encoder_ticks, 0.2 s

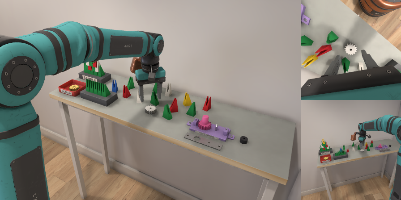R joints -21 3 104 0 74 -47, 633 218 75, 0 0 -100, -92 38 0, 64. Camera 84 -456 587, 54 66 -52, 77 -63 -1
1810,2077,3229,2047,2885,1517,64

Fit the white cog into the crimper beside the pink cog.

1811,2078,3234,2047,2879,1517,64
